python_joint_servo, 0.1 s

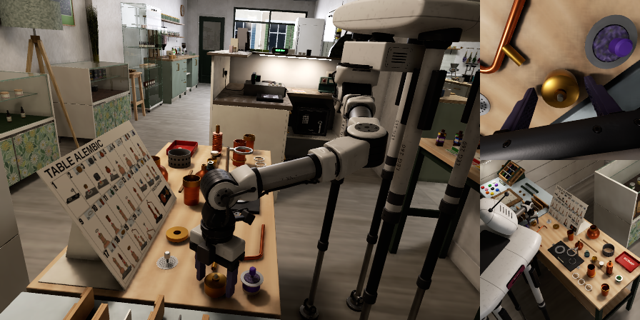R joints -65 81 96 63 95 80 143, 778 346 22, 0 0 -100, -61 79 0, 70. Torso joints 666. Base. Camera 922 867 511, -31 -88 -35, -95 31 6
arm.servo_j([-1.131, 1.421, 1.683, 1.102, 1.653, 1.402, 2.498])
arm.gripper.move(0.070)
torso.move(0.666)
base.move(0.000, 0.000, 0.000)

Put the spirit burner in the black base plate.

arm.gripper.move(0.045)
